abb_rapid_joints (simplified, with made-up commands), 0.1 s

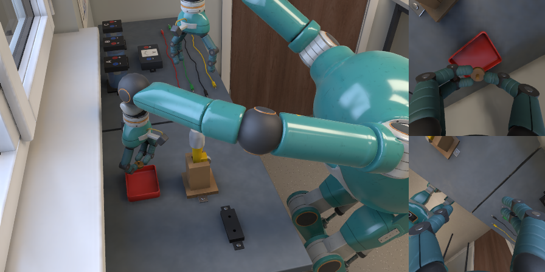R joints 161 63 -91 84 124 -105 97, 504 -138 260, 0 0 -100, 77 -64 0, 89, tips 0 -54 145, 12 53 147, -12 53 147. L joints 140 36 -97 49 -68 86 96, 678 57 78, 8 -2 -100, 57 82 3, 16, tips 0 20 130, 12 -14 131, -12 -13 131. Torso joints 275. Base. Camera 598 830 779, -9 -77 -63, -99 13 -2
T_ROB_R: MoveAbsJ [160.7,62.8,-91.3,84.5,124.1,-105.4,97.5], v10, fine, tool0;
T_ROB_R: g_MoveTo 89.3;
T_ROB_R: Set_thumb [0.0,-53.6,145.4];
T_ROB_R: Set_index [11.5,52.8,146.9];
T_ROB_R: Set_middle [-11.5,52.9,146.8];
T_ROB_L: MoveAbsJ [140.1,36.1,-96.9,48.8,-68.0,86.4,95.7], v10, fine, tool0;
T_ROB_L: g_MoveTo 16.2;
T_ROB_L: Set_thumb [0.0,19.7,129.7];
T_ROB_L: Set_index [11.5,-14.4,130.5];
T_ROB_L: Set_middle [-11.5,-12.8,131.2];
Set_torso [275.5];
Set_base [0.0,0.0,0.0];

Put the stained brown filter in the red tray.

T_ROB_R: g_MoveTo 89.9;
T_ROB_R: Set_thumb [0.0,-53.8,145.4];
T_ROB_R: Set_index [11.5,53.1,146.9];
T_ROB_R: Set_middle [-11.5,53.3,146.7];
T_ROB_L: MoveAbsJ [139.2,35.7,-97.2,49.3,-68.6,84.9,96.5], v100, fine, tool0;
T_ROB_L: g_MoveTo 1.5;
T_ROB_L: Set_thumb [0.0,13.7,127.4];
T_ROB_L: Set_index [11.5,-7.4,126.5];
T_ROB_L: Set_middle [-11.5,-7.9,128.8];
